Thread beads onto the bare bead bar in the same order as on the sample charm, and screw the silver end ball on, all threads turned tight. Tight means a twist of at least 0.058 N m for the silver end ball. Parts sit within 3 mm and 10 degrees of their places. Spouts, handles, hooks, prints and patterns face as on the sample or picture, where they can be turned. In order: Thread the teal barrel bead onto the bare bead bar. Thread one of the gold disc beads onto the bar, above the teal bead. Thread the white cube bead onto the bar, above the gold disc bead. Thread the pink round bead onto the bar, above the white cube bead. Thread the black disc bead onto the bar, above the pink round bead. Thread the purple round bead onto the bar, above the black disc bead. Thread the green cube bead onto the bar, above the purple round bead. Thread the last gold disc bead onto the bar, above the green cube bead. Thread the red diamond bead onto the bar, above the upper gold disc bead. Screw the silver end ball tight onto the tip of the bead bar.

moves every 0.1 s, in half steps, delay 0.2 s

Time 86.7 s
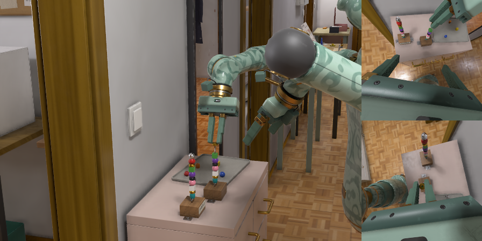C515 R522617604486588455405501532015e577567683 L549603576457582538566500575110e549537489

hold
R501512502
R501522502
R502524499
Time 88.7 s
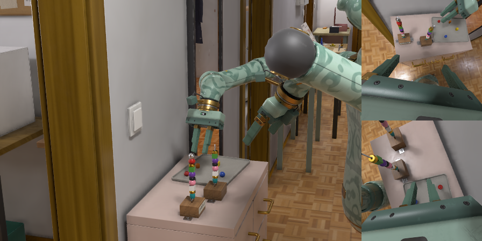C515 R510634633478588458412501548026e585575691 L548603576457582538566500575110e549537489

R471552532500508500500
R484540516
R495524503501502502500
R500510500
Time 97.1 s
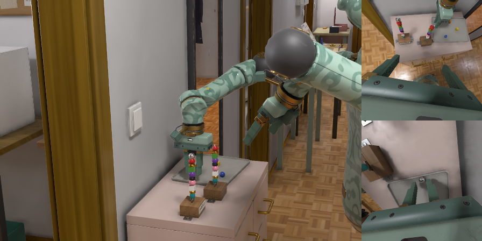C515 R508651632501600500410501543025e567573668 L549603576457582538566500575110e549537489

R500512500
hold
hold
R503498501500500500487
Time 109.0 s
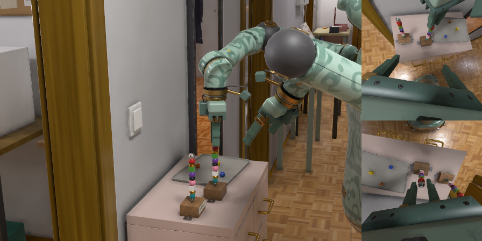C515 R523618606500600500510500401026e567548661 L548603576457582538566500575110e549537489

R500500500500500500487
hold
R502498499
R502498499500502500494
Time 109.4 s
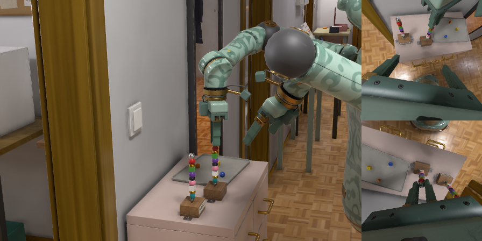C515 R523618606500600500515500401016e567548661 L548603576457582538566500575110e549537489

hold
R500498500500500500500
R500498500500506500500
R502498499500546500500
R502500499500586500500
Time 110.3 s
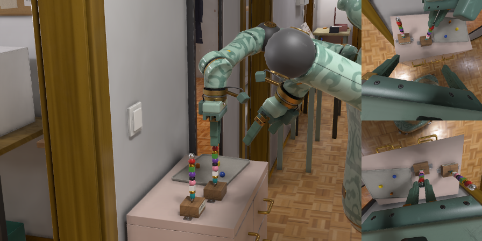C515 R523618605500600501462501408016e567549660 L549603576457582538566500575110e549537489

R502500499500610500500
R502500499500610500500
R501498502498610501500
R501498502497610499500
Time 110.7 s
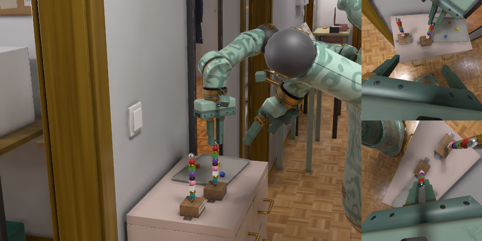C515 R523618605500600500406501465016e567550661 L549603576457582538566500575110e549537489

R502498499499610498500
R502500499499610498500
R502500499500610500500e498516504
R503498501500610500500
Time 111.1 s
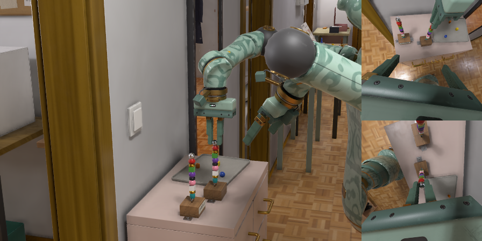C515 R523618606500600500410500544016e567552662 L549603576457582538566500575110e549537489

R503498501499610498500
R502500499499610498500
R502500499499608498500
R502500499497610499500
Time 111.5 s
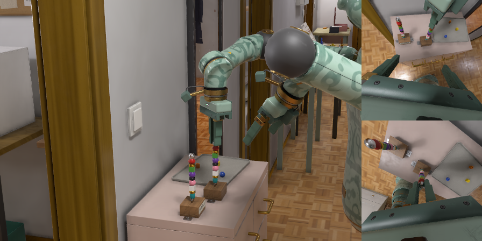C515 R523618606500600500472500596016e566555663 L549603576457582538566500575110e549537489

R502498499498610501500
R502498499500610500500
R502498499499610498500
R500500500497610499500
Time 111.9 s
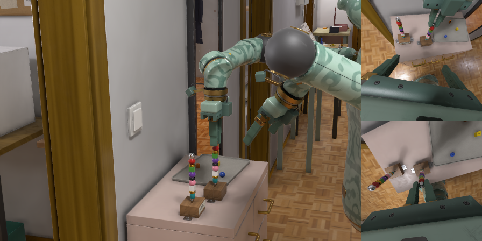C515 R523618606500600500541500591016e566558664 L549603576457582538566500575110e549537489

R500500500498610501500
R500498500500608500500
R500498500500610500500
R502500499498610501500
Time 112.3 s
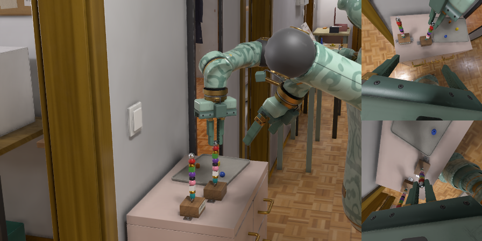C515 R523618606500600500598500522016e566561664 L549603576457582538566500575110e549537489

R503500501498610501500
R501500502499602498500
R500498500499566498500
hold
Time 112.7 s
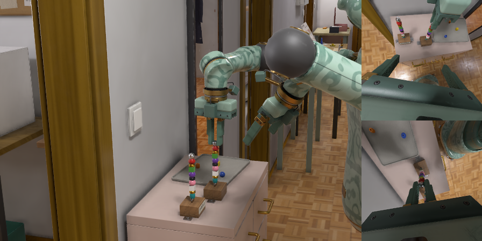C515 R523618605499600500588501453016e565565664 L549603576457582538566500575110e549537489

hold
hold
R502500499500500500510
hold
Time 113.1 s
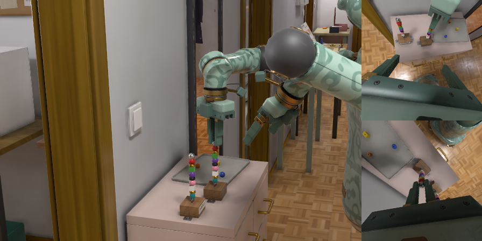C515 R523618606500600500563501423016e565567664 L549603576457582538566500575110e549537489

hold
R501498502
R501498502500476500500
R502498499500432500500
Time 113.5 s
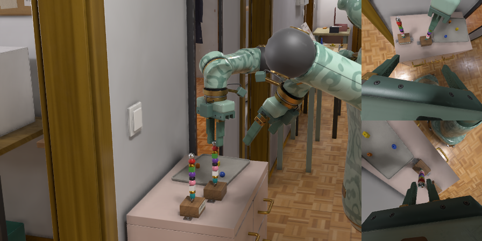C515 R523618605500600501563501422026e565567664 L549603576457582538566500575110e549537489

R502498499500400500500
R502498499500390500500
R500500500501390502500
R500500500501392502500
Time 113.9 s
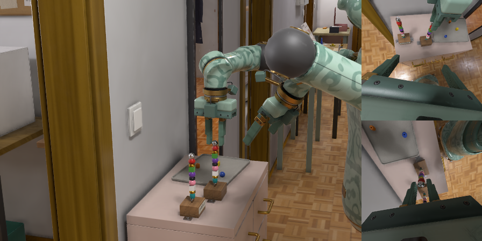C515 R523618605500600500590500456026e565564664 L549603576457582538566500575110e549537489

R500498500500390500500
R502498499500390500500
R502498499501392502500
R503498501501390502500
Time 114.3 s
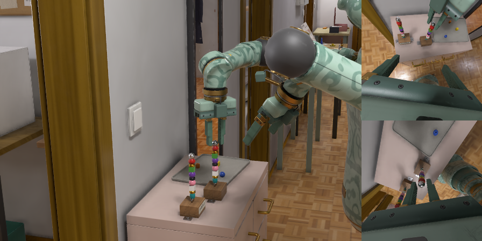C515 R523618606500600499589500545026e566560664 L549603576457582538566500575110e549537489

R500500500501390502500
R500500500500392500500
R502500499502392499500
R502498499501390502500
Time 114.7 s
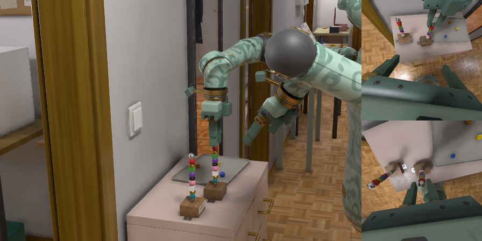C515 R523618606500600500528500596026e566557664 L549603576457582538566500575110e549537489

R502498499501390502500
R501498502500392500500
R500498500500390500500
R500498500501390502500
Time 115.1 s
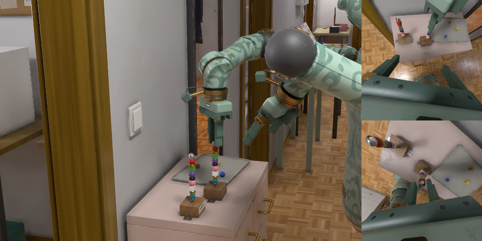C515 R523618605500600500458500591026e566554663 L549603576457582538566500575110e549537489

R503500501501390502500
R502498499500390500500
R500498500502390499500
R500500500501392502500
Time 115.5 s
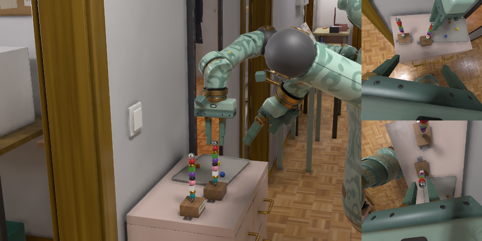C515 R523618606500600500402500521026e567552662 L549603576457582538566500575110e549537489

R500500500501392502500
R503498501500392500500
R503498501502390499500
R500500500503390501500
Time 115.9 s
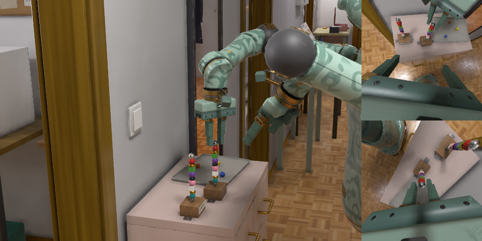C515 R523618606500600500418500443026e567550661 L549603576457582538566500575110e549537489

R500500500500392500500
R502498499500390500500
R500498500500414500500
R502498499500458500500
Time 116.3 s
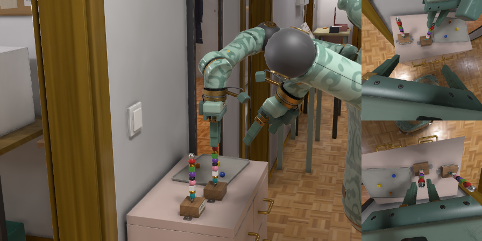C515 R523618606500600500485500401026e567548661 L549603576457582538566500575110e549537489

hold
hold
R500500500501502502486
hold
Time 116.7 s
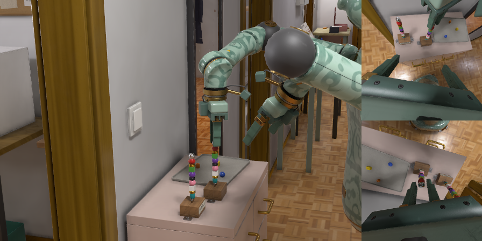C515 R523618606500600500514500401026e567548661 L549603576457582538566500575110e549537489

R502498499500500500500
hold
R501500502500524500494
R501500502500568500500
R500500500499600498500
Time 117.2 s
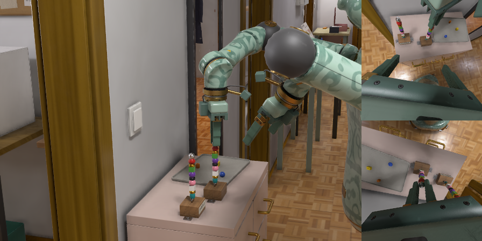C515 R523618606500600500514500401016e567548661 L548603576457582538566500575110e549537489

R502500499499608498500
R502500499500608500500
R503500501500610500500
R503500501499610498500
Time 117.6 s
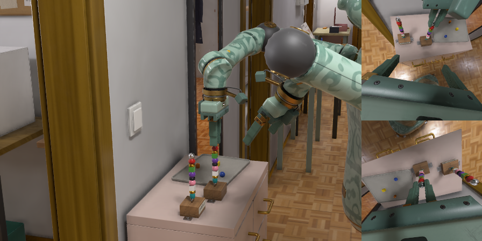C515 R523618606500600500453500412016e567549661 L549603576457582538566500575110e549537489

R503500501499610498500
R501500502499610498500
R503500501499610498500
R502500499499610498500
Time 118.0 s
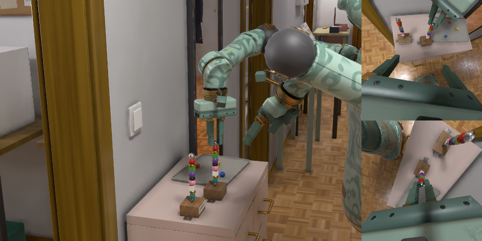C515 R523618606500600500403500475016e567550661 L548603576457582538566500575110e549537489

R502500499499610498500
R502500499499610498500
R503500501499610498500e497520507
R502500499499610498500
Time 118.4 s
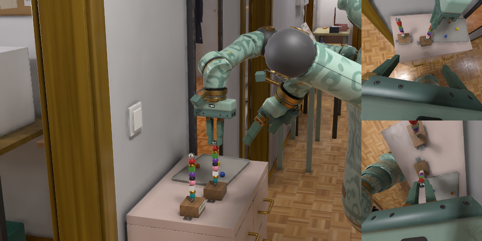C515 R523618606500600500410500544016e567552662 L549603576457582538566500575110e549537489

R502498499499610498500
R502500499500610500500
R502500499498610501500
R502500499498610501500
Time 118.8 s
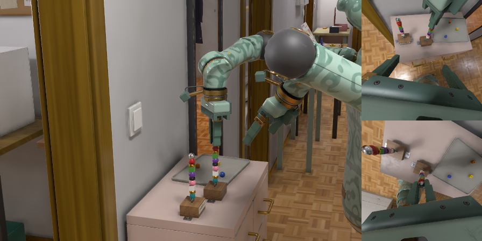C515 R523618606501600500472500596016e566556663 L548603576457582538566500575110e549537489

R500500500497608499500
R500500500497608499500
R502500499497610499500
R502500499500610500500
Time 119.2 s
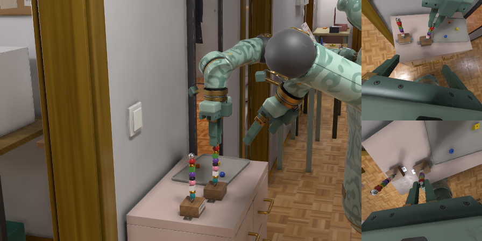C515 R523618606500600500559500581016e566558664 L549603576457582538566500575110e549537489

R500500500500610500500
R500500500499610498500
R500500500497610499500
R502500499500610500500
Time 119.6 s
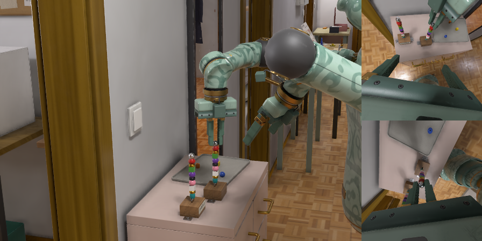C515 R523618605500600500599500512016e565562664 L549603576457582538566500575110e549537489

R502500499500610500500
R502500499500586500500
R501500502499540498500
hold
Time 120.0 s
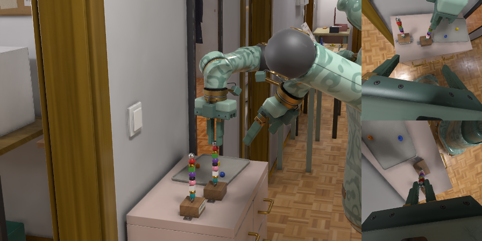C515 R523618605499600501576501435016e565566664 L549603576457582538566500575110e549537489

hold
R502498499500500500500
hold
hold
R502500499500500500510
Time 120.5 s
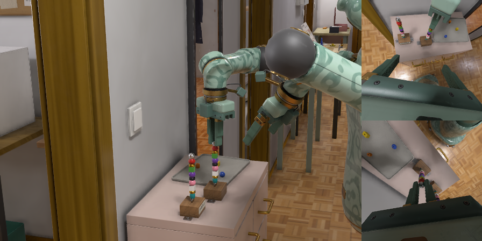C515 R523618606500600500563500422016e565567664 L549603576457582538566500575110e549537489

R502500499500500500509
hold
hold
R501498502500476500500
R501498502500432500500
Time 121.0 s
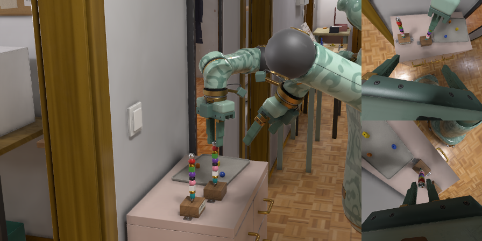C515 R523618605500600500563500422025e565567664 L549603576457582538566500575110e549537489

R502498499501400502500
R502498499501390502500
R502498499500390500500
R500498500500392500500
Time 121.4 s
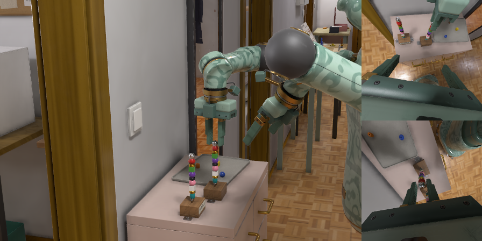C515 R523618606500600500590500456025e565564664 L549603576457582538566500575110e549537489

R500500500500392500500
R500498500501390502500
R502498499501390502500
R502498499501390502500
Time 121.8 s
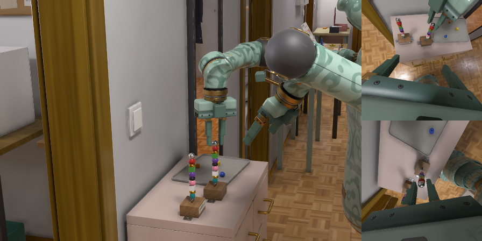C515 R523618606500600500593500536025e566561664 L549603576457582538566500575110e549537489

R500500500500390500500
R502500499500390500500
R502498499501392502500
R503498501501390502500
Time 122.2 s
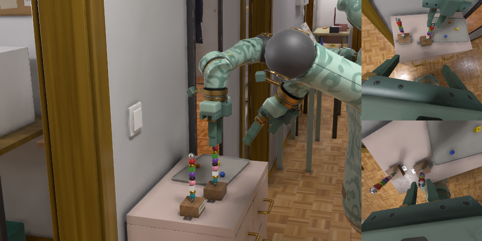C515 R523618606500600500538500593025e566557664 L549603576457582538566500575110e549537489

R503500501500390500500
R500498500500390500500
R500498500501390502500
R500498500501390502500
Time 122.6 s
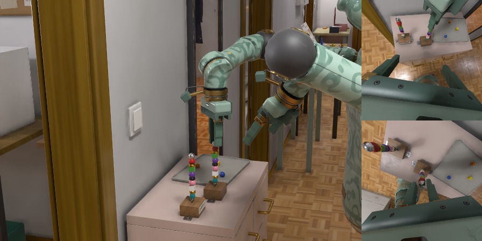C515 R523618606500600499458501591025e566554663 L549603576457582538566500575110e549537489

R502500499501390502500
R500500500501390502500
R503500501502392499500
R500498500502390499500
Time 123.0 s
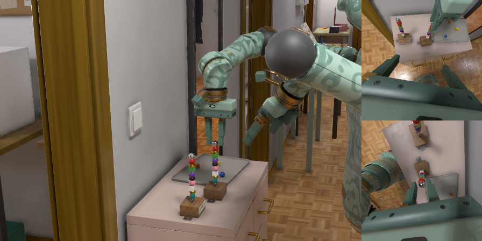C515 R523618606500600500405500531025e567552662 L549603576457582538566500575110e549537489

R500498500500390500500
R502498499500390500500
R503500501501392502500
R500498500501390502500
